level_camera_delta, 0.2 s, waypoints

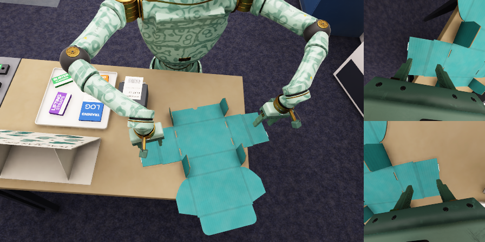R -59 901 370, 10 100 0, -97 9 -23, 60. L 385 902 476, -22 97 -6, -95 -23 -22, 60. Base. Camera 1745, 6 88 46, 100 -6 0

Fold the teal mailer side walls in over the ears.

R477537512501500501500 L512537520502500500500
